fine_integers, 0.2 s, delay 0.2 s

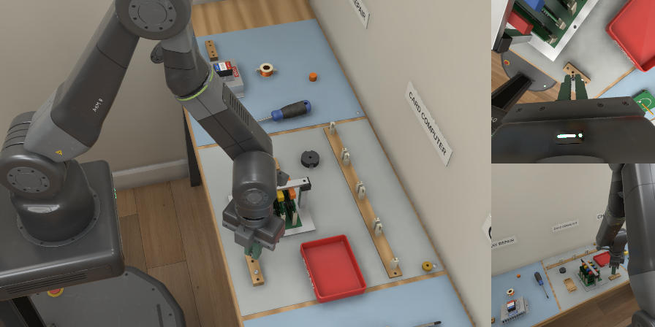R 425 -163 57, 0 0 -100, 71 -70 0, 8. Base. Camera 255 -790 1121, 15 62 -77, 97 -24 0
42478,-16260,5696,28931,12164,-29,788,0,0,0

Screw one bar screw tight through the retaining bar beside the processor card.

42468,-16199,10535,26993,16023,-23,0,5,16,2
